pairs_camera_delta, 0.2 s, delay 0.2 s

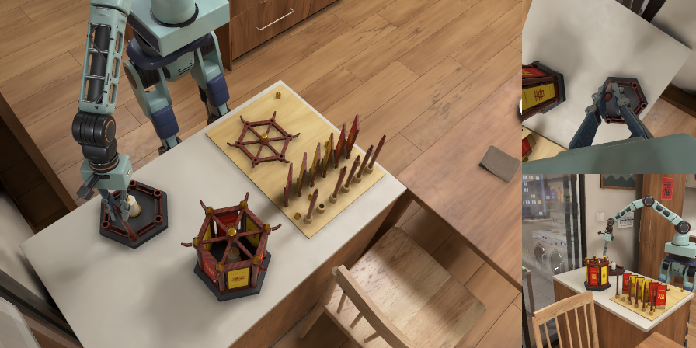R -355 96 1099, -6 67 74, -100 -7 -1, 14. Base. Camera 1190, 4 -52 -85

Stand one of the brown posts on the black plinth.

position x=+0 y=+7 z=+15 rotation rx=+0.9 ry=+0.1 rz=-0.1 grip=-6 | base forward=+0 left=+0 turn_left=+0.0
